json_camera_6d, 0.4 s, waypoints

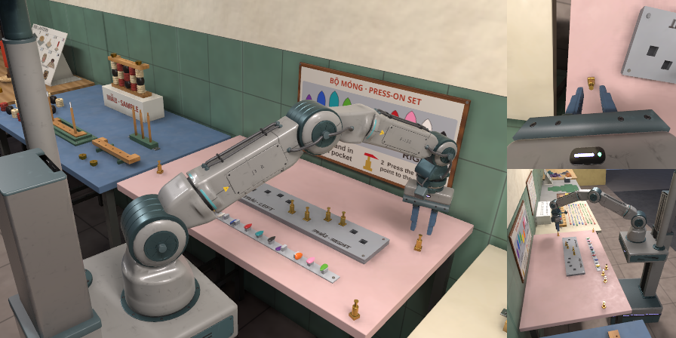R 437 151 1238, 0 89 45, -87 -22 43, 30. Base. Camera 1581, 1 -89 -45
{"arm": {"position": [0.437, 0.151, 1.238], "rotation": [-0.487, 0.393, -0.780, -0.874, -0.223, 0.432], "gripper": 0.030}, "base": [0.000, 0.000, 0.000]}

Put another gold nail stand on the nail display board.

{"arm": {"position": [0.436, 0.188, 1.256], "rotation": [-0.487, 0.394, -0.780, -0.873, -0.222, 0.434], "gripper": 0.030}, "base": [0.000, 0.000, 0.000]}
